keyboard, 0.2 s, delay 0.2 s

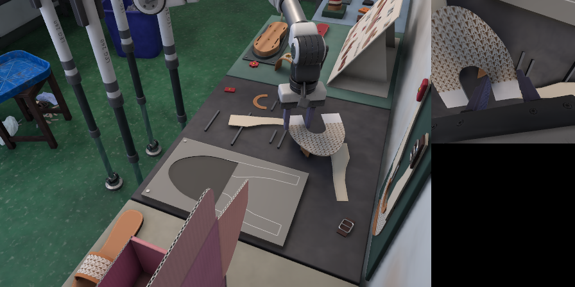R 189 637 725, 0 100 0, -100 0 -6, 47. Base. Camera 1485, -4 69 72, 100 5 0

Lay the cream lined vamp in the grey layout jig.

> a16 s7 e9 x5
